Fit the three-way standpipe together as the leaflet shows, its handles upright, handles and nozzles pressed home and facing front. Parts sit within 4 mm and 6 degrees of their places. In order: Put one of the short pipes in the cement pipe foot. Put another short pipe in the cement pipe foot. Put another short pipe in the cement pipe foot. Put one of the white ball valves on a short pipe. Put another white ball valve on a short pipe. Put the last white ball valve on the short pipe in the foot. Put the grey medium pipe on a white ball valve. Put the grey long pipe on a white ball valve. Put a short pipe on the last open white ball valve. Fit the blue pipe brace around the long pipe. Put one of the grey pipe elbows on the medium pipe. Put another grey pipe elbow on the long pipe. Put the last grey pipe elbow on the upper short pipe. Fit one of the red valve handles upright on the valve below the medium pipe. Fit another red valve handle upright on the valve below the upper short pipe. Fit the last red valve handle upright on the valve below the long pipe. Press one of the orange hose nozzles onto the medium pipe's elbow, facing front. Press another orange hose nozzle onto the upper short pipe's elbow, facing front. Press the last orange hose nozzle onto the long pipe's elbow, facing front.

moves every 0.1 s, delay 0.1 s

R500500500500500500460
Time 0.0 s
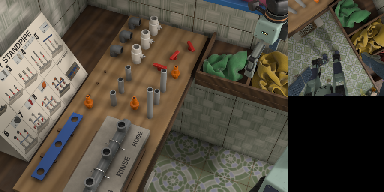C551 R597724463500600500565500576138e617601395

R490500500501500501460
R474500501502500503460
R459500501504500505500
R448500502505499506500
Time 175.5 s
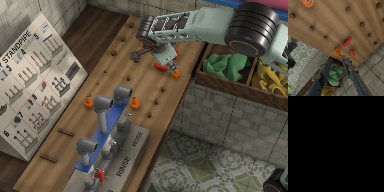C551 R529751491527587541444479580036e561643408

R506524547506489484500e482548519
R505526546506489483500e486551520
R502529542506488484500e488554518
R500526533505489486500
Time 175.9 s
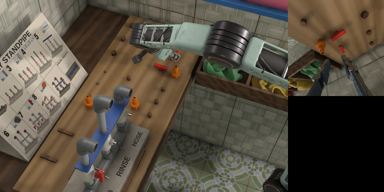C551 R532762514542573554426493567036e552670420

R500520523504492490500
R500512514503495494500
R500505506
R499501501
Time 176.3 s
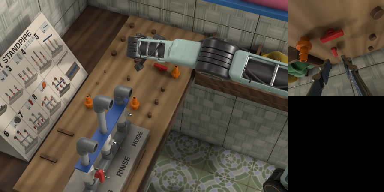C551 R533770523546565561420501560036e551681423

hold
hold
R505509504
R510518509
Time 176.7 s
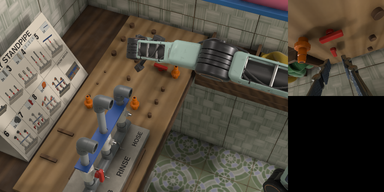C551 R533770523546564562419500559036e551681423

R510520510500499500500
R505514507
R502507503
hold
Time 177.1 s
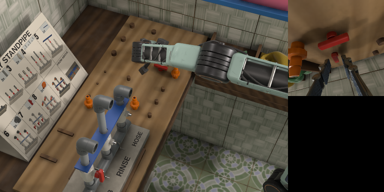C551 R536778527545564562419501559036e552685425

hold
R500500500500500500464
hold
hold
hold
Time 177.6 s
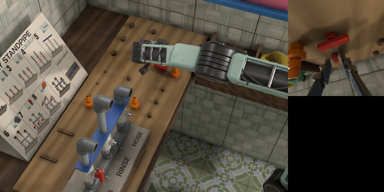C551 R536778527545564562419500558028e552686426

hold
hold
hold
hold
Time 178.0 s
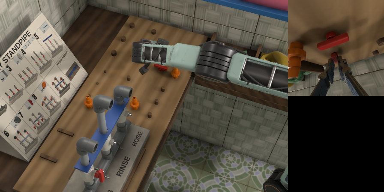C551 R536777527545564562419500558013e552686426

R497487495499501502500
R493472488499503505500
R487462477497508512500
R484464468494514519500
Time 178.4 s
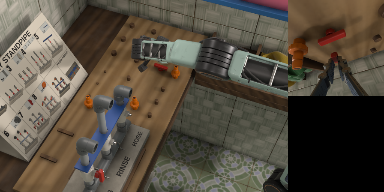C551 R535772525544566561420498560013e552679424

R483467462492517524500
R483471457491518526500
R485475452491518527500e520444485
R489481450491518526500
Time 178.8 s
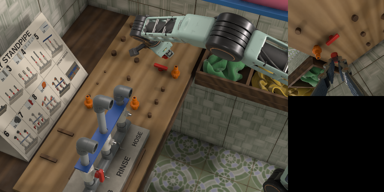C551 R527758509530584546439480577013e557655419

R491485447491518527500
R493488447491518526500
R494490445491518527500
R495492444491518526500
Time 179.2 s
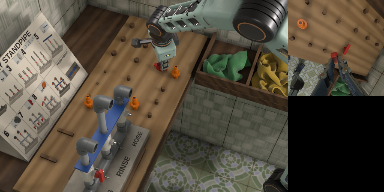C551 R523751486503595531472471592013e568633411

R496493444491517526500
R496494446491516525500
R497495451492515522500
R498496455493514520500
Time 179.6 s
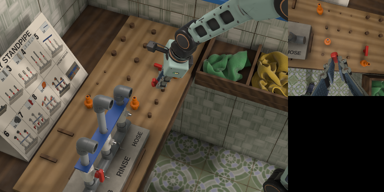C551 R520748462472593523507478597013e584617408

R497497455494513519500
R495496451494513520500e521495525
R490495449494511518500e508500515
R484497449495507513500
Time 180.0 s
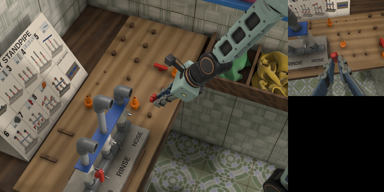C551 R519746442450583524533492594013e596612415

R479501460497503507500
R477503480
R482501496
R491500501
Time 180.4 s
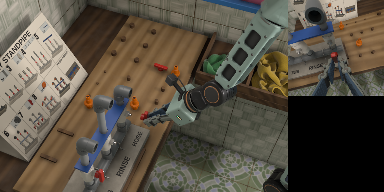C551 R510746426441577525540501592013e591614413

hold
hold
hold
R495500501
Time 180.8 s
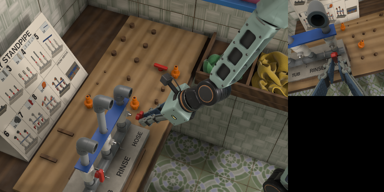C551 R508746426441577525540501592013e590615413

R490500502500500499500
R489500502
R491499502
R493499503
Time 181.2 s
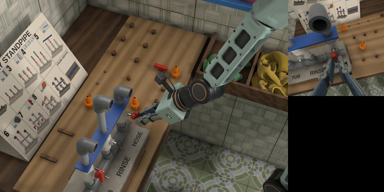C551 R504746427442577525540501592013e589615412

R494499503500500498500
R495498504499501494500
R495497503497501492500
R496499501496500492500
